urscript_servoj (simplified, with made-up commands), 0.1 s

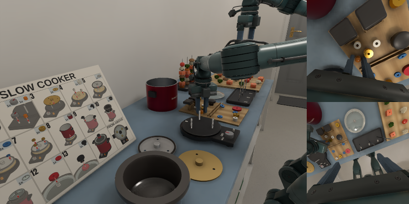R joints 111 9 -87 86 -69 97 -102, 416 27 286, 0 0 -100, 0 -100 0, 110. L joints 80 49 -95 94 83 -79 9, 481 253 23, -1 1 -100, -60 -80 0, 23. Torso joints 411. Base. Camera 73 949 399, 66 -64 -38, -71 -70 -4
right: servoj([1.9445, 0.1639, -1.5269, 1.5002, -1.2076, 1.6965, -1.7742])
right: rq_move(0)
left: servoj([1.4017, 0.8482, -1.6645, 1.6350, 1.4449, -1.3723, 0.1621])
left: rq_move(202)
set_torso([0.411])
set_base([0.000, 0.000, 0.0000])

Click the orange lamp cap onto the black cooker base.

left: rq_move(255)
